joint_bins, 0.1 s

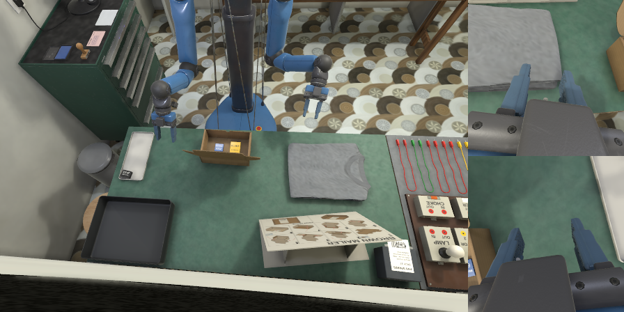R joints 6 13 113 1 -95 -1, 592 -267 143, 53 -4 -85, -8 -100 -1, 64. L joints 46 -9 133 45 -84 -44, 451 373 183, 84 -15 -52, -17 -99 0, 40. Torso joints 653. Base. Camera 1117 158 1088, -43 -10 -90, -11 99 -6

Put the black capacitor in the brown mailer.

137 136 116 132 130 122 174 128 128 128 128 128 128 110 128 128 128 128
